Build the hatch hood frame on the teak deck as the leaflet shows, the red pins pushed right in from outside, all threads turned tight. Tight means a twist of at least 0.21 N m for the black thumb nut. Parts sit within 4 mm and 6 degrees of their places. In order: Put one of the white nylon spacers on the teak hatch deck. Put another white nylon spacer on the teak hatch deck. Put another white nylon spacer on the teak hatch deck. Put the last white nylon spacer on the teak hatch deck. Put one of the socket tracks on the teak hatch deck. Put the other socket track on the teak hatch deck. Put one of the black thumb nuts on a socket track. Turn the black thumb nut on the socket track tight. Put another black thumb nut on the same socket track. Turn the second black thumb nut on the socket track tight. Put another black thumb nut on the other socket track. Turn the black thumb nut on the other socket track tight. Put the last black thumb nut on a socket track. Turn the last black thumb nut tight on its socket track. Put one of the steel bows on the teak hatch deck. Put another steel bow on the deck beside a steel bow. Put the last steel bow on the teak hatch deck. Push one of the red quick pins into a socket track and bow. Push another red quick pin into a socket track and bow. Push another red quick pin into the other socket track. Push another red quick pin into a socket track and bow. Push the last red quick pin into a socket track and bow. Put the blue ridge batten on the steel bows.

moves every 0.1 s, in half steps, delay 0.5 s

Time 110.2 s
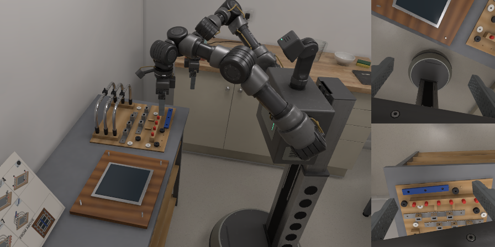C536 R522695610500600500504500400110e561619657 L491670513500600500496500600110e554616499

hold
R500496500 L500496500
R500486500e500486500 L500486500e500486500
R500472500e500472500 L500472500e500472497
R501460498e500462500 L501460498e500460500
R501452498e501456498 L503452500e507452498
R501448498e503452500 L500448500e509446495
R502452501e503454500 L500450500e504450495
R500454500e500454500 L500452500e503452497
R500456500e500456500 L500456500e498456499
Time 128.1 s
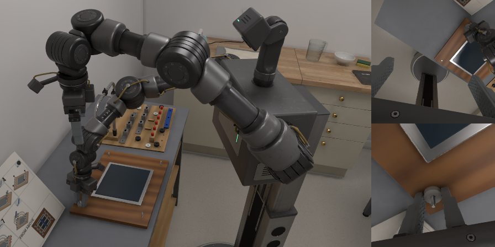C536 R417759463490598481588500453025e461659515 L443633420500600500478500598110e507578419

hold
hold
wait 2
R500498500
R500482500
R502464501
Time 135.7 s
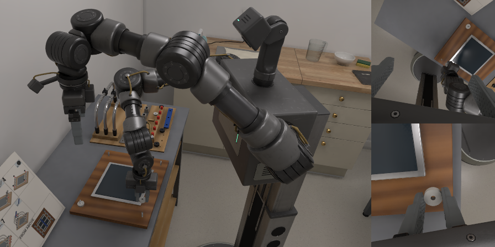C536 R478746459501600501600499500025e461649509 L443633420500600500478500598110e507578418

hold
R500500500
R500504500
R503510500
R503510500
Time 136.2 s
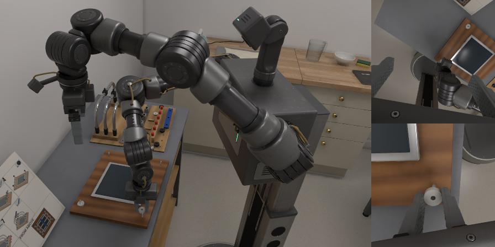C536 R479751453500600500600500504025e463653504 L443633421500600500478500598110e507578418

R501510498
R500510500
R500510500
R500508500
R500510500
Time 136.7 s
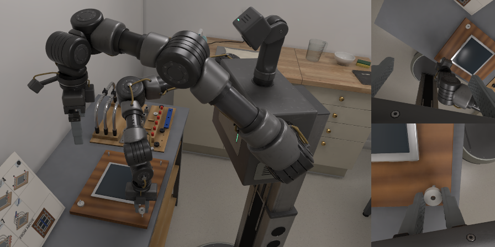C536 R479752453500600500600500504025e463654504 L443633420500600500478500598110e507578418

R500510500
R502510501
R502510501
R500510500
R500510500
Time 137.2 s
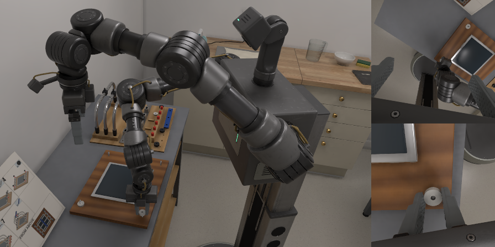C536 R479755453500600500600500504025e464656503 L443633420500600500478500598110e507578418

R500510500
R500510500
R500508500
hold
hold
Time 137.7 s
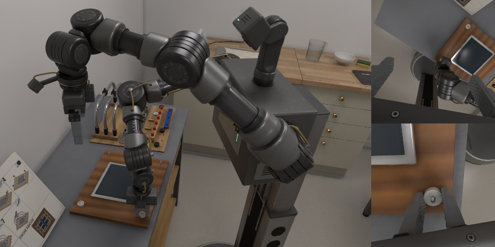C536 R479758453500600500600500504025e464658503 L443633420500600500478500598110e507578418

R500500500
hold
hold
hold
R500500500500500500517
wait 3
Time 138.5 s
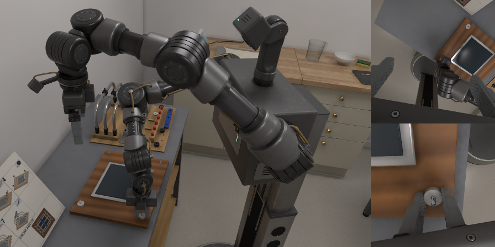C536 R479759453500600500600500504025e465659503 L443633420500600500478500598110e507578418

R500494500
R500474500
R501456506
R499448520500498500500
R494448542503494500500
R487456575503488500500
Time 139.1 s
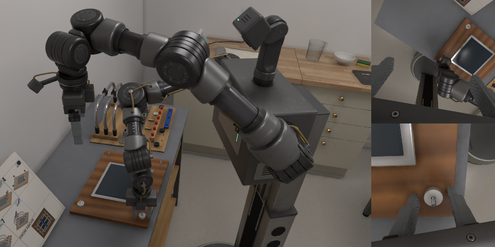C536 R479759453500600500600500504042e465659503 L443633420500600500478500598110e507578418

R484466601503484500500e472458584
R483476618503482500500e477466597
R482484625506480499500e482474607
R481488630506480499500e489480613
R479492628504480501500e497480617
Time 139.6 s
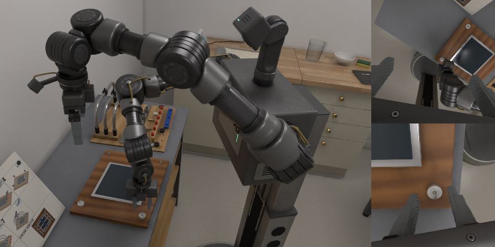C536 R478748459500600501600500507042e460650512 L443633420500600500478500598110e507578418

R481494627504480501500
R481496630504480501500
R479496628504480501500
R479496628504480501500e533482620
R479498628506480502500
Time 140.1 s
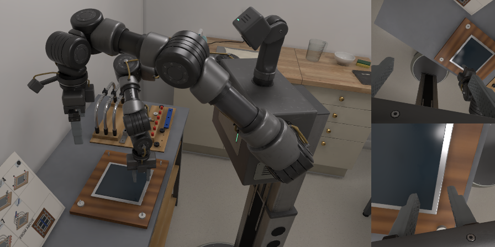C536 R474743488499600504597500523042e456644535 L443633421500600500478500598110e507578418

R482500625505480504500
R481500627503480503500
R479500628504480501500e578510622
R479500628504480501500e584508609
R480502631505480504500e589502597
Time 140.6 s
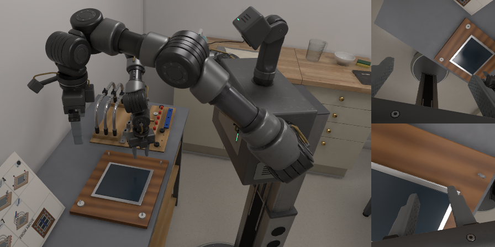C536 R468741523497600507591500541042e461639568 L443633421500600500478500598110e507578418

R479504626505480504500e588506585
R482504625503480503500e591512572
R482504625503480503500
R479504628505478504500
R478506627505478504500
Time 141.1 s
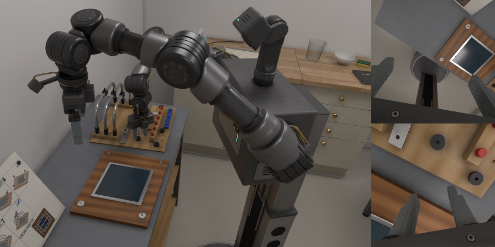C536 R463741561494599509581500558042e485639605 L443633421500600500478500598110e507578418

R479508626503480503500
R479510626502480504500
R479512626503480505500
R480514624503480505500
R480518616503480505500
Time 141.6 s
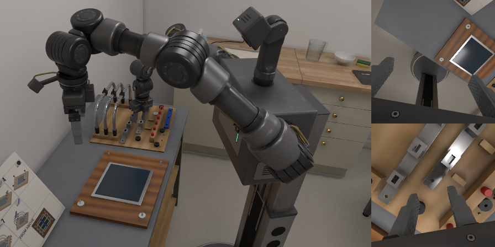C536 R458743595489599511569500573042e507641621 L443633421500600500478500598110e507578418

R481524601503482503500
R485528578503486503500
R489528548502492501500
R494526526502494501500
R498514509
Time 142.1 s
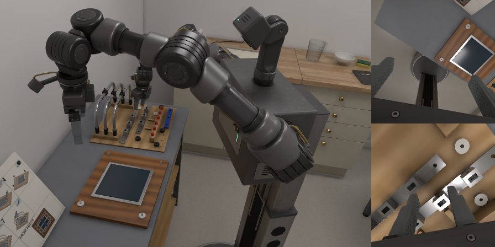C536 R453746629484598510555500584042e514643624 L443633421500600500478500598110e507578418

hold
hold
hold
R500510497
R500522497
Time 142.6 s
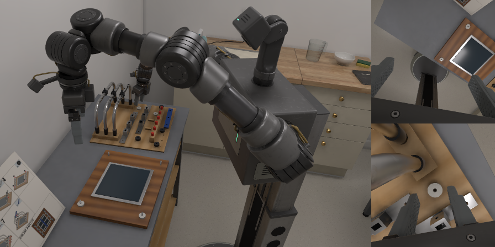C536 R450753645482598509547500589042e509646622 L443633421500600500478500598110e507578418

R501528498
R501526498
R501524498
R501520498
R500512500
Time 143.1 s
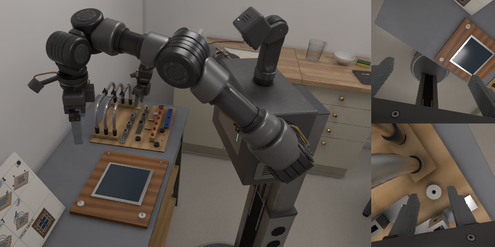C536 R450754645482598510546500589042e509647621 L443633421500600500478500598110e507578418

R500504500
hold
hold
R500498500500502500460
R500498500500502500460
